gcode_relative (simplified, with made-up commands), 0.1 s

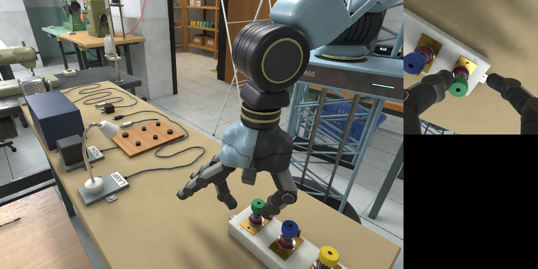R 692 25 91, 0 0 -100, 32 -95 0, 45, tips 0 -36 176, 30 124 157, 0 32 178, -30 122 160. Camera 1019 171 438, -68 -55 -49, -63 78 0

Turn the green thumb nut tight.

G91 G1 X1.7 Y-1.1 Z0.0 A0.0 B0.0 C0.0 S29.7
